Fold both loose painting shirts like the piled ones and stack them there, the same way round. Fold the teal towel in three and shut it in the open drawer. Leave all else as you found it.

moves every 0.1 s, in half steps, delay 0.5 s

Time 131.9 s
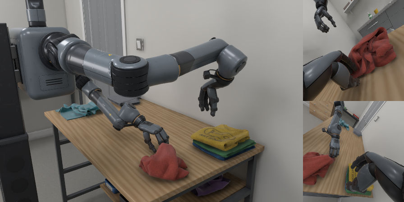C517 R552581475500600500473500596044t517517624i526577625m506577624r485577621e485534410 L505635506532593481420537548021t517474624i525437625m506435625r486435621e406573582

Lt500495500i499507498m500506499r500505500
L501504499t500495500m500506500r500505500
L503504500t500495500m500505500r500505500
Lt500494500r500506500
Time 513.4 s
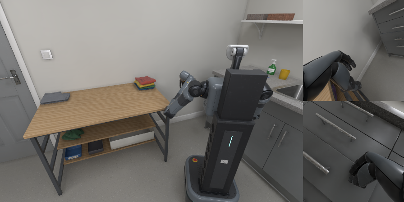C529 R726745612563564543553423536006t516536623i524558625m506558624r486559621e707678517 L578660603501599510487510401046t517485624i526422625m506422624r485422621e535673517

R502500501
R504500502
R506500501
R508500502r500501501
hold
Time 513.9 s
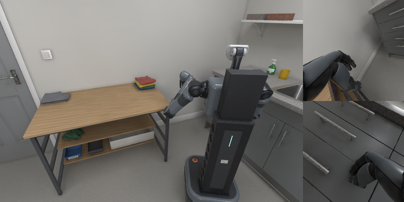C529 R728745612563564544553423536006t516536623i524558625m506558625r486558621e708678517 L578660603501599510487510401046t517485624i526422625m506422624r485422621e535673517

Rr500502501
Rm500502501
Rr500503501
R504502502t500497500i500503499m500506501r499506501
R493500496t500491500i501508499m500513501r499508500
R476500490t500486500i501514500m500519501r499515500
R464498483499498502500t500483500i502517500m500524499r499516500e506502489
R454496480t500483500i502517500m500518499r499514500
R451494476498498504500t500486500i501513500m500510500r499514500
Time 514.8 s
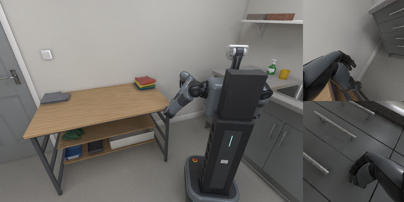C529 R729744613564564544553423536005t516536623i524558625m506557624r487557621e708677517 L578660603501599510487510401046t517485624i526422625m506422624r485422621e535673517

R447494476498496504500m500502500
R448490475495494504500
R447486472492490507500m500499500
R449480468492486507500
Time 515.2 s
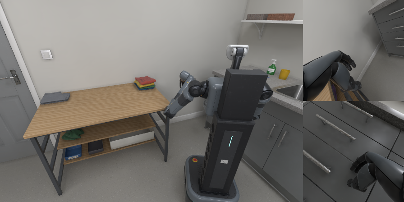C529 R724744611563564544553423536035t516522623i526572624m506576625r485572621e708678516 L578660603501599510487510401046t517485624i526422625m506422624r485422621e535673517

R449474468494486508500
R452470467493488510500
R453466468491488509500
R458464468492488507500
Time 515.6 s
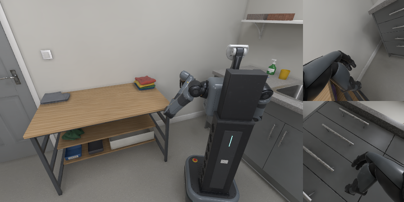C529 R713742605560567544554426540060t516509623i527584624m506586624r484585621e709679511 L578660603501599510487510401046t517485624i526422625m506422624r485422621e535673517

R462464469494488506500e527492476
R466464470494488506500
R469464472494490506500
R474468477494492506500
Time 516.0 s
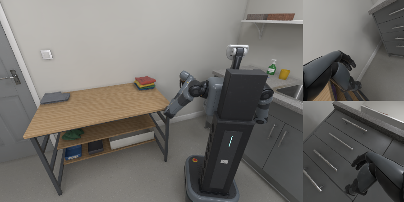C529 R701737598551573546554432549060t516508623i527585624m506585624r484585621e715679503 L578660603501599510487510401046t517485624i526422625m506422624r485422621e535673517

R478472482495494504500
R488484489
hold
R500500500500500500500
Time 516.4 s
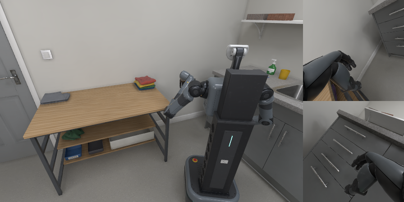C529 R693729592543578546552437558060t516508623i527585624m506585624r484585621e721678497 L578660603501599510487510401046t517485624i526422625m506422624r485422621e535673517

hold
hold
hold
hold
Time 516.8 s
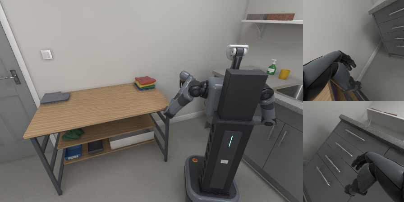C529 R688723587538581545551441562060t516508623i527585624m506585624r484585621e723677493 L578660603501599510487510401046t517485624i526422625m506422624r485422621e535673517

hold
hold
hold
hold
